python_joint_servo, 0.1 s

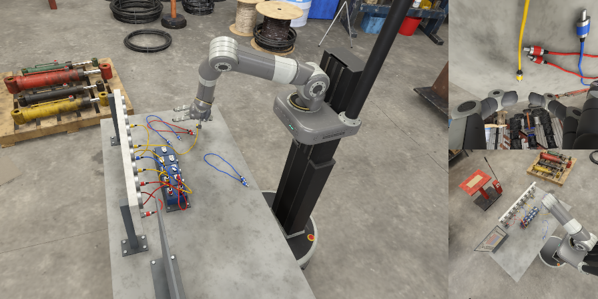R joints 7 67 -33 113 19 -5 -15, 397 -425 907, -6 -54 -84, 93 -33 14, 18, tips 0 -22 158, 30 125 157, 0 20 160, -30 125 157. Torso joints 968. Base. Camera 835 868 1989, -32 -65 -69, -93 37 8
arm.servo_j([0.126, 1.166, -0.583, 1.971, 0.334, -0.083, -0.258])
arm.gripper.move(0.018)
arm.move_thumb(0.000, -0.022, 0.158)
arm.move_index(0.030, 0.125, 0.157)
arm.move_middle(0.000, 0.020, 0.160)
arm.move_ring(-0.030, 0.125, 0.157)
torso.move(0.968)
base.move(0.000, 0.000, 0.000)

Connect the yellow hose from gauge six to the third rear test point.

arm.servo_j([0.131, 1.178, -0.577, 1.964, 0.336, -0.092, -0.255])
